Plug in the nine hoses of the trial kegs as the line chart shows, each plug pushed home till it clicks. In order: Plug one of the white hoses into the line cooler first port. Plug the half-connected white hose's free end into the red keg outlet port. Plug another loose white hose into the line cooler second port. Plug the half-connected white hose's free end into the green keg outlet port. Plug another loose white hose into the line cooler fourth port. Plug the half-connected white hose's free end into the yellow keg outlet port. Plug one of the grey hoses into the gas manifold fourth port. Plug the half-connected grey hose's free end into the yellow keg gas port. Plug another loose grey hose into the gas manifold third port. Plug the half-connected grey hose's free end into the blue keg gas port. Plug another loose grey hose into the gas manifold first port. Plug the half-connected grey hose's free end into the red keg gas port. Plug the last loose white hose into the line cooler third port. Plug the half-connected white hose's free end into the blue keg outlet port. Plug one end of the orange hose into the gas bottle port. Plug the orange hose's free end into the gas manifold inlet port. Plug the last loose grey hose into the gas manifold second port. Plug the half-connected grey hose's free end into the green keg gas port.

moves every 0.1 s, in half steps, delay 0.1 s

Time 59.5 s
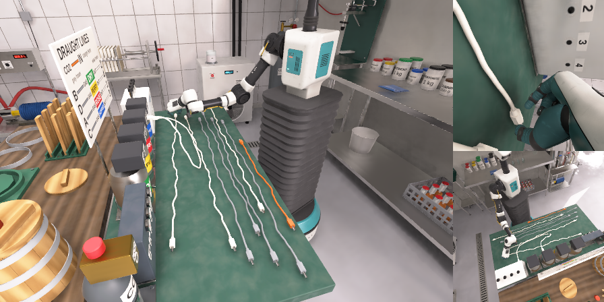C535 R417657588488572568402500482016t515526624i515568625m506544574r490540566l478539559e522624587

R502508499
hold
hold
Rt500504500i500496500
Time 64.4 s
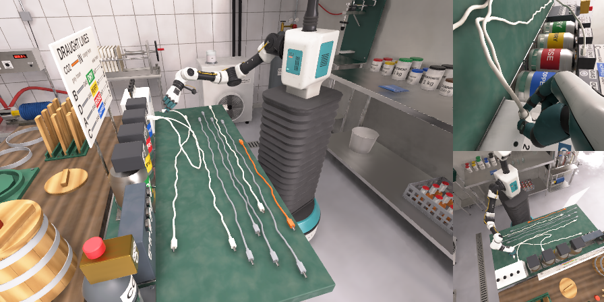C535 R413636555433572483524500403004t515534624i516560625m507545563r489543556l478542551e511606614

hold
R501496502
R495502504
R488508508502498499500
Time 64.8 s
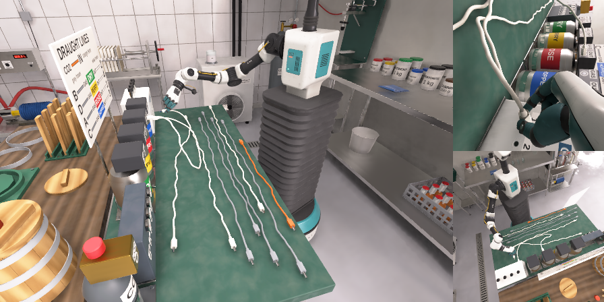C535 R413636555433572483524500403004t516534624i516560625m507545563r489543556l478542551e511606614

R477518514501498497500
R470522518501498497500
R469522514501498497500
R470514510501498497500
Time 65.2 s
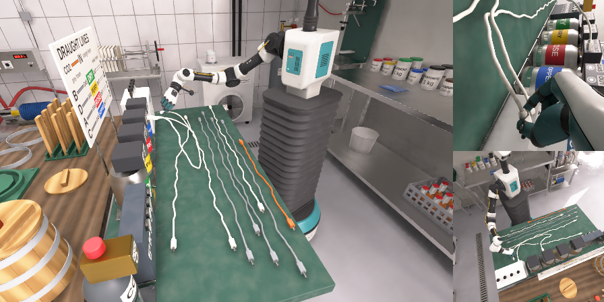C535 R408640558434573483525500403004t516534624i516560625m507545563r489543556l478542551e508605609

R473504502
R478496497
R483496493501498502500
R486496494
